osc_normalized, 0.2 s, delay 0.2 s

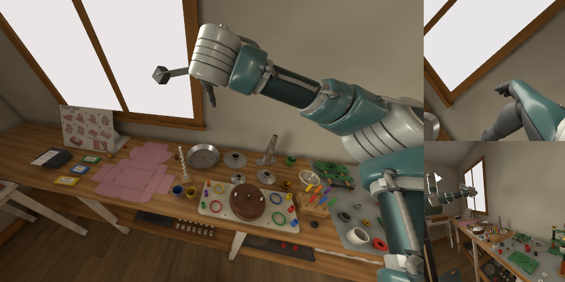R 571 128 560, 53 1 -85, 79 35 50, 96, tips 15 -12 123, 21 106 124, 4 106 125, -13 107 122, -28 104 102. Base. Camera 137 20 727, 73 18 -66, 23 -97 0

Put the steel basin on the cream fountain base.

[0.001, -0.003, 0.000, 0.000, 0.000, 0.000, -1.00, 0.000, 0.000, 0.000, 0.000, 0.000, 0.000, 0.000, 0.000, 0.000, 0.000, 0.000, 0.000, 0.000, 0.000, 0.000, -0.009, 0.214, 0.000]
